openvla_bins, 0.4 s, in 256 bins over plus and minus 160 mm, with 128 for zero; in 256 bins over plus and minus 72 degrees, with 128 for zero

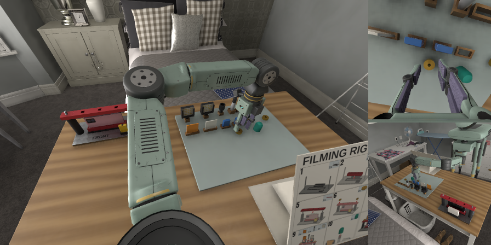R 245 14 652, 0 70 72, 88 -34 33, 40. Base. Head -12 46. Camera 531, 0 -70 -72

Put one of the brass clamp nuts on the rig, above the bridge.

128 141 142 128 128 128 85 128 128 128 128 128
